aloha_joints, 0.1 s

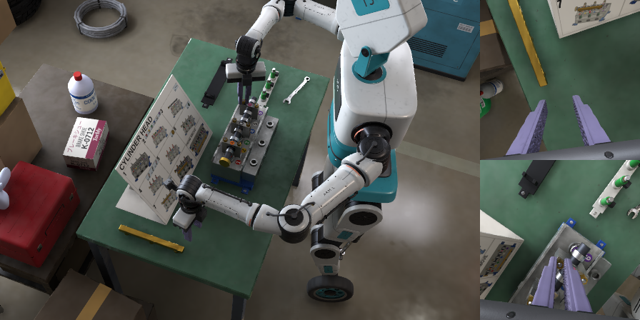R joints 84 35 -80 106 -93 97 -32, 434 -126 980, 0 0 -100, -98 -21 0, 12. L joints 81 50 -84 70 85 -87 -5, 550 376 921, -1 -1 -100, -43 -90 1, 45. Torso joints 401. Base. Camera 401 1168 2517, 1 -56 -83, -100 -8 4
[1.422, 0.865, -1.474, 1.230, 1.492, -1.526, -0.081, 0.35, 1.468, 0.604, -1.403, 1.843, -1.622, 1.694, -0.550, 0.09, 0.401, 0.000, 0.000, 0.000]

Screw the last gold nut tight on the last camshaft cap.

[1.423, 0.865, -1.473, 1.231, 1.492, -1.527, -0.080, 0.35, 1.467, 0.606, -1.400, 1.845, -1.624, 1.696, -0.054, 0.00, 0.401, 0.000, 0.000, 0.000]
